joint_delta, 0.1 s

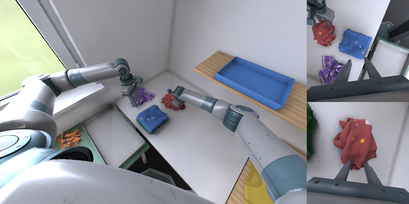R joints 62 5 -93 60 41 -68 6, 739 -16 831, 39 -13 -91, 81 -42 41, 50. L joints 57 55 -67 115 78 -84 -33, 523 265 1011, 0 -20 -98, -100 -3 1, 50. Torso joints 876. Base. Head 18 52. Camera 128 26 1593, 58 19 -79, 31 -95 0

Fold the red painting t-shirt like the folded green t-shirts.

R500501502499503503497490 B500500500
